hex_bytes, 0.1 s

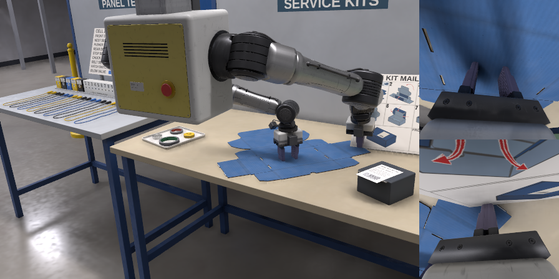R 540 586 1508, 12 97 23, 88 0 -48, 0. L 254 601 1458, 0 100 1, 97 0 25, 41. Base. Camera 1416, -2 33 94, 100 7 0

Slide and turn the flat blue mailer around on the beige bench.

800800800800800800FF48008008008008008008E9800800800
